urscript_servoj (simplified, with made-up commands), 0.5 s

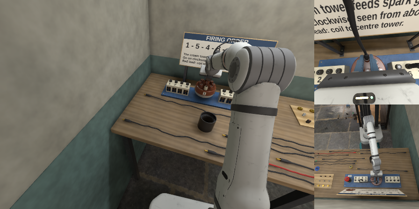R joints -3 33 86 -18 21 24, 799 12 137, 66 -8 -75, -12 -99 0, 16. Torso joints 362. Base. Camera 6 167 599, 71 15 -68, 21 -98 0
servoj([-0.0491, 0.5726, 1.4959, -0.3119, 0.3672, 0.4195])
rq_move(217)
set_torso([0.362])
set_base([0.000, 0.000, 0.0000])

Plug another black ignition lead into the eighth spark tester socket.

servoj([-0.0531, 0.5212, 1.5405, -0.3100, 0.3810, 0.4134])
rq_move(211)
set_base([0.000, 0.000, -0.0001])
